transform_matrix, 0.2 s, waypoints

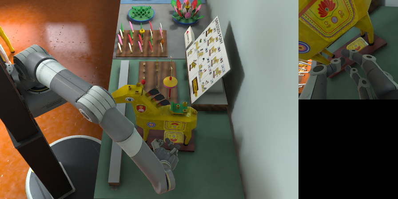R 412 -427 84, 54 65 -54, 39 -76 -53, 44, tips 0 -21 175, 30 -12 171, 0 47 179, -30 0 181. Base. Camera -23 -949 1266, 35 52 -78, 82 -57 -1
matrix: 0.749 0.386 0.539 0.412 -0.077 -0.757 0.649 -0.427 0.659 -0.527 -0.537 0.084; gripper: 0.044; thumb: 0.000 -0.021 0.175; index: 0.030 -0.012 0.171; middle: 0.000 0.047 0.179; ring: -0.030 0.000 0.181
base: 0.000 0.000 0.000

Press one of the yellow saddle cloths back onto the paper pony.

matrix: 0.676 0.502 0.539 0.413 0.052 -0.763 0.644 -0.427 0.735 -0.407 -0.542 0.080; gripper: 0.045; thumb: 0.000 -0.021 0.176; index: 0.030 -0.015 0.168; middle: 0.000 0.046 0.179; ring: -0.030 -0.004 0.178
